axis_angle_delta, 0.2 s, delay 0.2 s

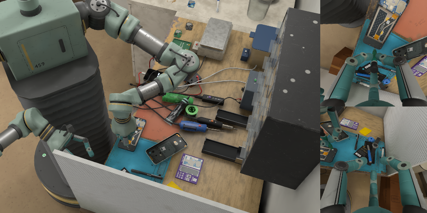R 411 -30 141, 71 50 -50, 49 -86 -15, 36, tips 0 -26 146, 23 13 147, -22 12 146. L 374 142 94, 0 0 -100, -15 99 0, 6, tips 0 14 146, 9 -5 147, -8 -3 146. Base. Camera 1015 -79 1259, -50 29 -82, 48 87 1

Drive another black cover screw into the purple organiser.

right position: 0.0 0.0 0.0; gripper: 3.6; thumb: 0.0 0.1 0.0; index: -0.1 0.0 -0.1; middle: 0.0 0.0 0.0
left position: 0.4 0.1 -0.3; rotation: -0.01 0.00 1.00 61.7; gripper: 3.4; thumb: 0.0 -3.3 -2.4; index: -3.1 2.3 -3.0; middle: 2.9 2.3 -2.9
base: 0.0 0.0 0.0
